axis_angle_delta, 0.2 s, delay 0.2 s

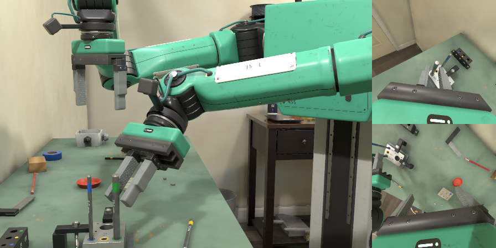R 641 -257 215, 0 0 -100, 0 -100 0, 110. L 767 -59 97, 74 2 -68, 3 -100 0, 24. Camera 1164 387 299, -77 -62 -16, -63 78 0

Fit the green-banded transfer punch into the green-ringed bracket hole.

right position: 0.0 0.0 0.0; rotation: -0.44 -0.90 0.04 0.1
left position: -0.9 -0.1 0.8; gripper: 3.2
